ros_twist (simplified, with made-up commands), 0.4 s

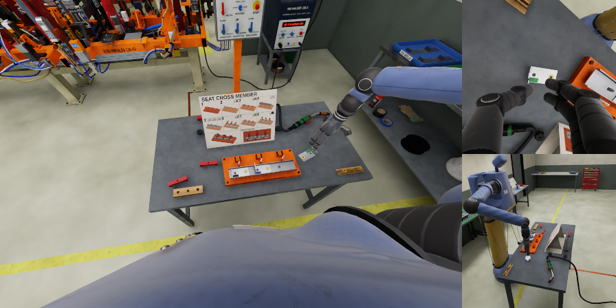R 579 -553 108, -6 14 -99, -46 88 15, 20, tips 0 -22 176, 15 21 178, -15 20 178. Base. Head -8 58. Camera 123 -20 843, 52 -7 -85, -14 -99 -1

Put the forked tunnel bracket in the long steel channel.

twist: {linear: {x: 0.008, y: -0.029, z: -0.060}, angular: {x: 0.00, y: 0.03, z: -0.22}}
gripper: {position: 0.019}
thumb: {thumb_x: 0.000, thumb_y: 0.000, thumb_z: 0.000}
index: {index_x: 0.000, index_y: 0.000, index_z: 0.000}
middle: {middle_x: 0.000, middle_y: 0.000, middle_z: 0.000}
cmd_vel: {linear: {x: 0.000, y: 0.000}, angular: {z: -0.002}}
head: {pan: 0.00, tilt: 0.00}
